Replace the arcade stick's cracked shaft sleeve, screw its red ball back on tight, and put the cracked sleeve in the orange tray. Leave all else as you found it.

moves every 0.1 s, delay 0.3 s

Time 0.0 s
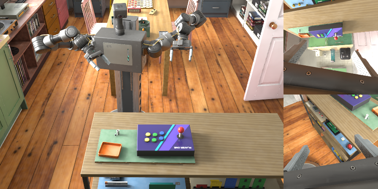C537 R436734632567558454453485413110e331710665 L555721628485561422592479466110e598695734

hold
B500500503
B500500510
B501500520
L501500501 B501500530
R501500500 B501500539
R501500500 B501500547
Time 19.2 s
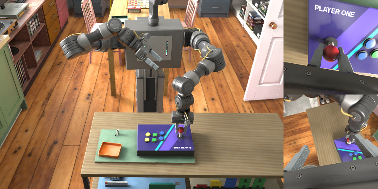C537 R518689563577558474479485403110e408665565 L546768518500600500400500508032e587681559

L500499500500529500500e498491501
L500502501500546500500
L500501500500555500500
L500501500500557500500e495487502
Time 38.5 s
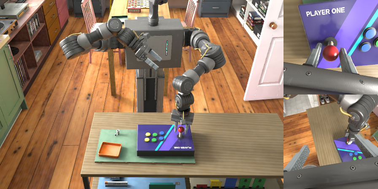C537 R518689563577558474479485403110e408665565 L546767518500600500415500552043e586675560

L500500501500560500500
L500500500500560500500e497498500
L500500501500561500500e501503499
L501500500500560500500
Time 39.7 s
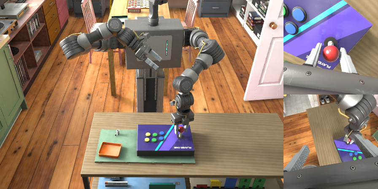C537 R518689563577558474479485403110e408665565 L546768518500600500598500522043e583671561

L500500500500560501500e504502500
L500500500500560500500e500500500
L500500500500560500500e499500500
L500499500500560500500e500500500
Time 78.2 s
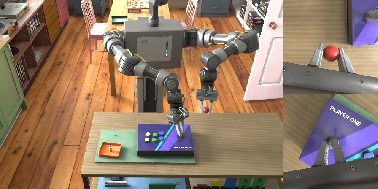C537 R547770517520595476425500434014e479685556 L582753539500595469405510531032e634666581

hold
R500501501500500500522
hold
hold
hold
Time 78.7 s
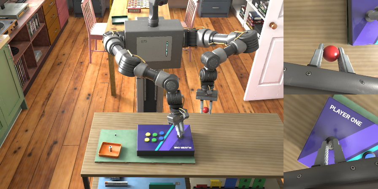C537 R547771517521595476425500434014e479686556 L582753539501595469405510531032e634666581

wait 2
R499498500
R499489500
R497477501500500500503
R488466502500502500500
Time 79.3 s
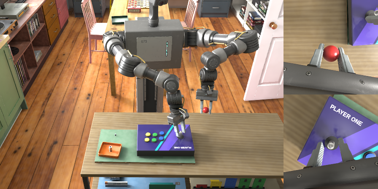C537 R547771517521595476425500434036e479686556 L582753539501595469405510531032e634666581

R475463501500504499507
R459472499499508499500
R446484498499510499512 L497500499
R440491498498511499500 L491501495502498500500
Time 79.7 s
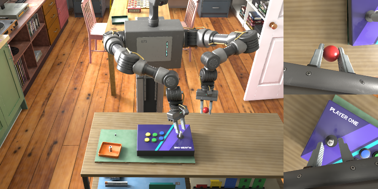C537 R544761518520595475424500435036e473678556 L582753539500595469405510531032e634666581

R439492498498512499508 L483502490505496500500
R440492498498512499500e447490501 L473503484508494501500
R441492498499512499504 L466505480510492502500
R443492498499511499500 L460506476512491502500
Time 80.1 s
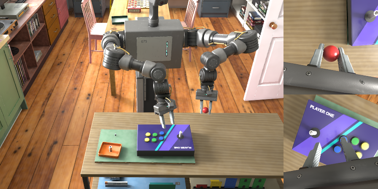C537 R526755517519594471417500445048e457674554 L581753538501595470405510530032e633666580

R447493498499510499500 L457506474512490502500
R458495499499508500500 L458506475512490502500
R470497499499506500500 L461508477511491502500
R486498500 L468512481507494501500e451511485
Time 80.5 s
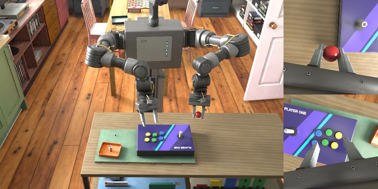C537 R502751517515593466409500459058e435671555 L568755531501599483402505521032e617668570

R496499500500501500503 L475515484504497501500
L483515487
L488514491
L493509495
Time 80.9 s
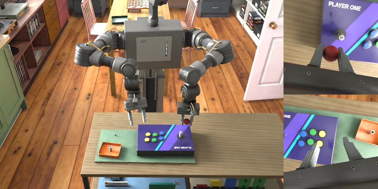C537 R489750516513592463406500467058e424671557 L551760521501600499400501509032e592673561

L497503498
hold
hold
hold
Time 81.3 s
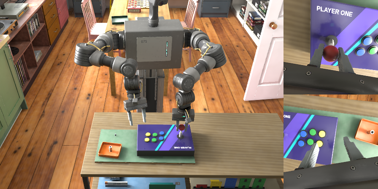C537 R489750516513592464405500467061e424671557 L546764518500600500400500509032e587676560

hold
hold
L500503501
L500507502
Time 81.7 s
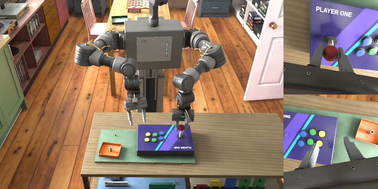C537 R489750516513592464405500467061e424671557 L546764518500600500400500509032e587676560

L500509501
L500507500
L500505500
L500502501500503500500
L500502501500523500500
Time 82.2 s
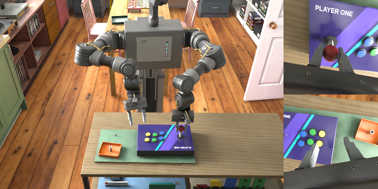C537 R489750516513592464405500467061e424671557 L546767518500600500400500509033e587678560

L500502501500544500500e496488502
L500502501500557500500
L500502501500560500500
L500502501500561500500
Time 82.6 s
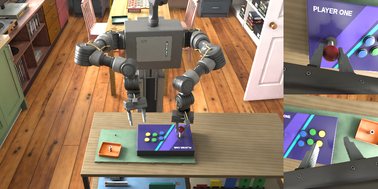C537 R489750516513592464405500467061e424671557 L546767518500600500404500528032e586677560

L500502501500562500500
L500502501500561500500
L500502501500561500500e498499500
L500502501500562500500e501503499
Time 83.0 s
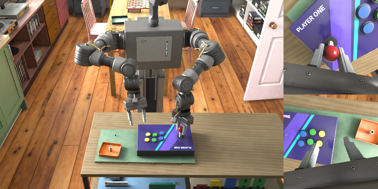C537 R489750516513592464405500467061e424671557 L546767518500600500455500589032e584672561

L500502501500562500500e501503499
L500502501500561500500e500501500
L500502501500561500500e500501500
L500502501500560500500e500500500
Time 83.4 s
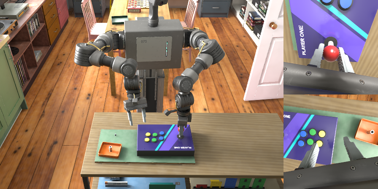C537 R489750516513592464406500467061e424671557 L546767518500600500536500593032e583671561

L500502501500560500500e500500500
L500502501500561500500e501501500
L500502501500562500500e502504499
L500502501500561500500
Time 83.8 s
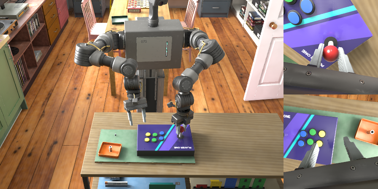C537 R489750516513592464405500467061e424671557 L546767518500600500589500546032e583671561

L500502501500561500500e500500500
L500502501500561500500e501501500
L500502501500561500500e501503499
L500502501500561500500e501500500
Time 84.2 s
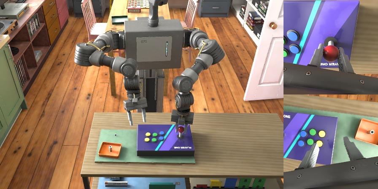C537 R489750516513592464405500467061e424671557 L546767518500600500594500466032e583671561

L500502501500561500500e501503499
L500502501500561500500
L500502501500561500500e499500500
L500502501500561500500
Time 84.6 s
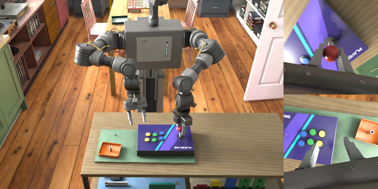C537 R489750516513592464405500467061e424671557 L546767518500600500528500404032e583671561

L500502501500557500500
L501502501500538500500
hold
hold
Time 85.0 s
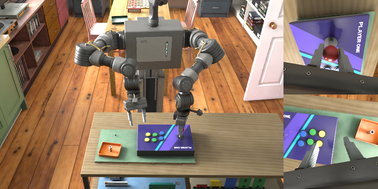C537 R489750516513592464406500467061e424671557 L546767518500600500448500415032e582669562

hold
L500502501500496500511
L500501500500490500500
L500501500500472500500
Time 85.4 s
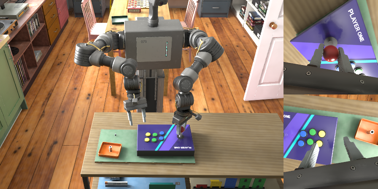C537 R489750516513592464405500467061e424671558 L546767518500600500429500429032e582668562

L500500500500454500500
L500499500500444500500
L500499500500443500500
L500499500500442500500
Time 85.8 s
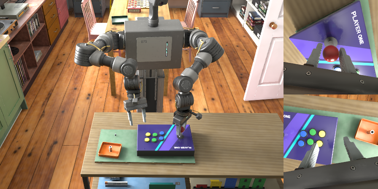C537 R489750516513592464406500467061e424671558 L546768518500600500450500414043e583670561

L500500500500442500500
L500500500500442500500
L500500500500443500500
L500500500500442500500e502506499
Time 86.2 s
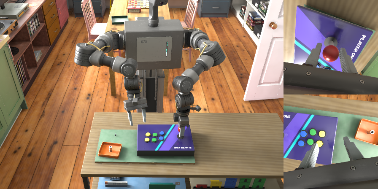C537 R489750516513592464406500467061e424671558 L546767518500600500516500401043e585674561

L500500501500442500500e499502499
L500500501500443500500e499498500
L499500500500443500500e499500500
L500500500500442500500e500501500
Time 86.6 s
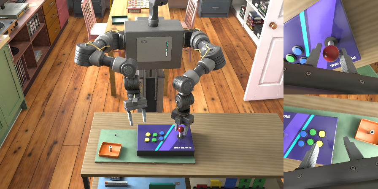C537 R489750516513592464405500467061e424671557 L546767518500600500588500452043e587679560

L500500500500442500500e499500500
L500500500500442500500e500500500
L500499500500443500500e500500500
L500499501500443500500e499498500
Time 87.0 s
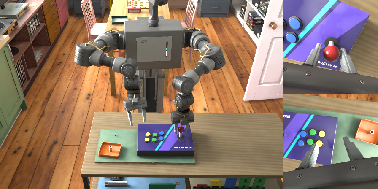C537 R489750516513592464405500467061e424671557 L546767518500600500598500518043e587679560

L500500501500442500500
L500500500500442500500e499500500
L500501500500442500500e499500500
L500500500500442500500e498498500
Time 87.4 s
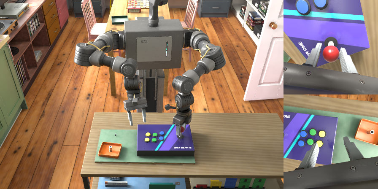C537 R489750516513592464405500467061e424671557 L546767518500600500555500584043e587678560

L500499501500443500500e500499500
L500499500500443500500e501501500
L500500500500442500500e499500500
L500501500500442501500e500500500
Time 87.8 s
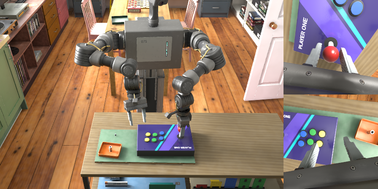C537 R489750516513592464405500467061e424671557 L546767518500600500469500595043e586679560

L500500500500443500500e502499501
L500499500500442500500
L500499500500446500460
L500500500500466500460
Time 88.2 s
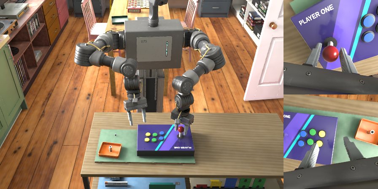C537 R489750516513592464406500467061e424671557 L546768518500600500415500553043e586679560

L501501500500493500460e500499500
L499500501500523500500
L499500501500546500500
L499500501500558500500
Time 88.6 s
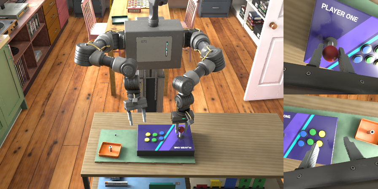C537 R490750516513592464406500467061e424671557 L546767518500600500401500487033e587681559

L499500501500561500500e495486502
L500500501500560500500
L500500501500561500500
L500500500500561500500e492485503
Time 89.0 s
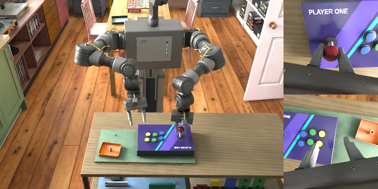C537 R489750516513592464406500467061e424671557 L546767518500600500407500537033e586678560

L500500500500560500500
L500500500500560500500e496494501
L500500500500560500500e501500500
L500500500500560500500e501503499
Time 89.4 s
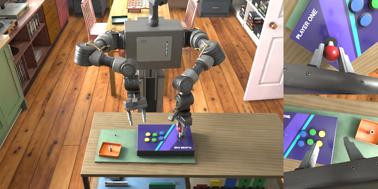C537 R489750516513592464405500467061e424671557 L546767518500600500465500594033e584672561

L500500500500560500500e500503499
L500500500500560500500
L500500500500560500500e498499500
L500500500500560500500e499500500
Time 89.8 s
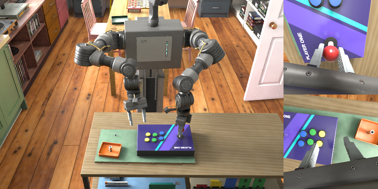C537 R489750516513592464406500467061e424671557 L546767518500600500545500589033e583671561

L500500500500560500500e501501500
L500500500500560500500e499500500
L500500500500561500500e500503499
L499500500500560500500
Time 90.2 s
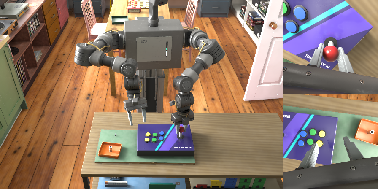C537 R489750516513592464406500467061e424671557 L546767518500600500599500516033e583671561

L499500500500560500500e498499500
L499500500500561500500e500501500
L499500500500560500500e501504499
L499500500500561500500e500501500
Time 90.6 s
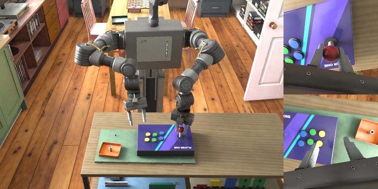C537 R490750516513592464406500467061e424671557 L546767518500600500578500438033e583670561

L499500500500560500500e499500500
L499500500500560500500e499500500
L499500500500560500500
L499500500500561500500
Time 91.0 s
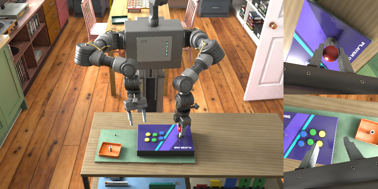C537 R490750516513592464406500467061e424671557 L546767518500600500517500401033e583671561

L499500500500557500500
L499500500500538500500
hold
hold
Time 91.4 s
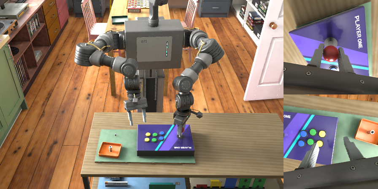C537 R490750516513592464406500467061e424671557 L546767518500600500431500428033e581668562

hold
L499500501500496500510
L499500501500489501500
L499500500500472501500
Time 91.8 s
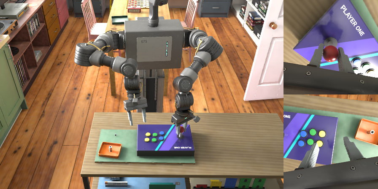C537 R490750516513592464405500467061e424671557 L546767518500600500416500446033e580667562

L501500500500454500500
L501500500500445500500
L501500500500442500500
L500500500500442500500
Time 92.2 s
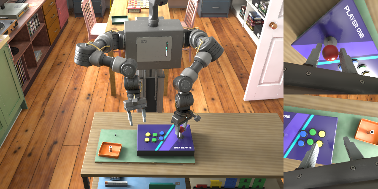C537 R489750516513592464405500467061e424671557 L546767518500600500427500432043e581668562

L500500500500442500500
L500500500500442500500
L500500500500443500500
L500500500500442500500e502510498
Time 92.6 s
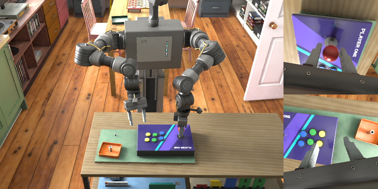C537 R489750516513592464405500467061e424671557 L546768518500600500506500400043e585675560

L500501501500443500500e501505499
L500500500500442500500e499499500
L500500501500443500500
L500499500500442500500e499499500
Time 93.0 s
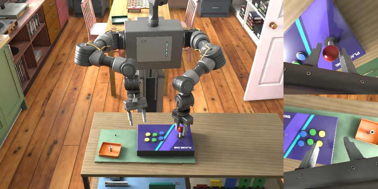C537 R489750516513592464405500467061e424671557 L546768518500600500576500434043e587679560

L500500500500443500500e498499500
L500500500500443500500e499500500
L500500501500443500500e500500500
L500499501500442500500e501500500
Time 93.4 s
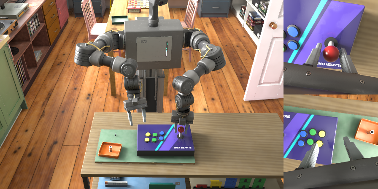C537 R489750516513592464405500467061e424671557 L546768518500600500600500508043e587678560

L500499500500442500500e499499500
L500500500500442500500e499500500
L500500500500442500500e499500500
L500500501500442500500e499499500
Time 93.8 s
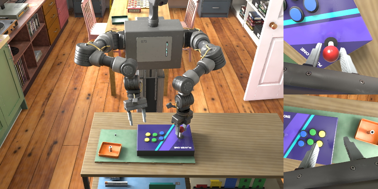C537 R489750516513592464406500467061e424671557 L546768518500600500572500570043e587679560

L500500500500442500500e500500500
L500500500500442500500e500500500
L500500500500443500500e500501500
L500500500500442501500e501501500
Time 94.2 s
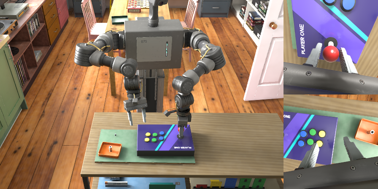C537 R489750516513592464405500467061e424671557 L546768518500600500490500599043e586679560

L500500500500442501500e500499500
L500499500500443500500
L500499501500446500460
L500500501500466500460
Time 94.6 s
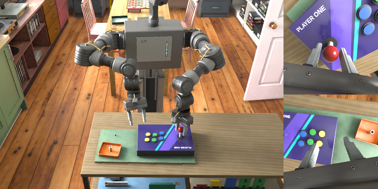C537 R489750516513592464406500467061e424671557 L546768518500600500422500562043e587679560

L501501500500492500460e500500500
L500500500500523500500
L499500500500546500490
L499500500500558500490e495486502
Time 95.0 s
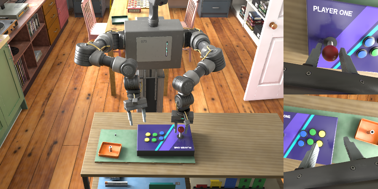C537 R489750516513592464405500467061e424671557 L546768518500600500400500508042e587681559

L499500500500560500490
L499500500500561500500
L499500500500561500500
L500500500500561500500e492485503
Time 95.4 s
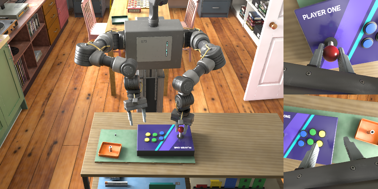C537 R489750516513592464406500467061e424671557 L546768518500600500416500555033e586678560

L500500500500560500500e494490502
L500500500500560500500e499496501
L500500500500559500500e500500500
L499500500500560500500e499500500
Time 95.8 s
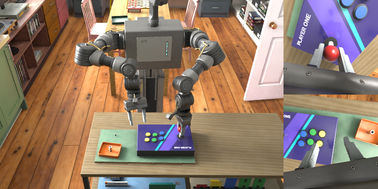C537 R490750516513592464406500467061e424671557 L546768518500600500486500599033e584672561

L499500500500560500500e500503499
L499500500500561500500
L499500500500560500500e499499500
L499500500500560500500e499500500
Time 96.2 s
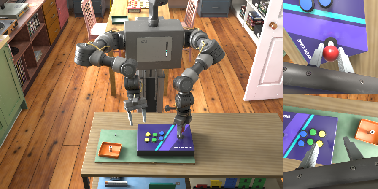C537 R490750516513592464405500467061e424671557 L546768518500600500571500571033e583671561

L500500500500560500500e501501500
L500500500500560500500e500501500
L500500500500561500500e500500500
L499500500500560500500e500500500
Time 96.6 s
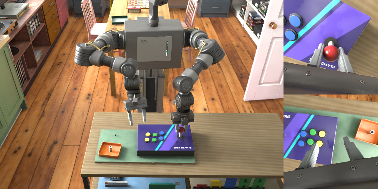C537 R489750516513592464405500467061e424671557 L546768518500600500600500505033e583671561

L499500500500560500500e499500500
L499500500500560500500e499500500
L499500500500560500500e501501500
L499500500500561500500e502501500
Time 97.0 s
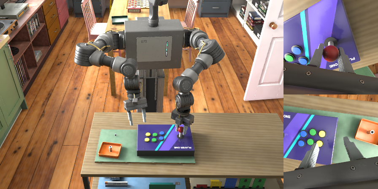C537 R489750516513592464405500467061e424671557 L546768518500600500564500423033e583671561

L499500500500560500500
L499500500500561500500
L499500500500557500500
L500500500500537500500
